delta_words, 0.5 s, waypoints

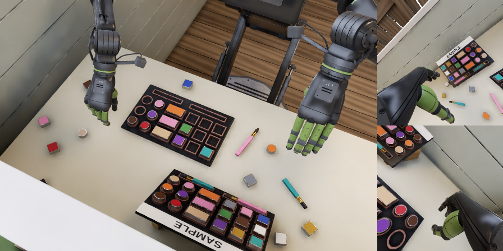R -235 893 585, 1 100 0, -27 0 -96, 24, tips 15 20 124, 15 74 125, 6 43 74, -10 40 66, -21 39 59. L 248 672 412, 0 100 0, 45 0 89, 96, tips 15 12 123, 21 -106 124, 4 -106 125, -13 -107 122, -28 -104 102. Base. Camera 965, 0 85 52, 100 0 0

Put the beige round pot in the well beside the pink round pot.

R left 93 down 22 near 26 cw 9 close 1t500500500i500500500m500500500r500500500l500500500 L right 0 B500500500
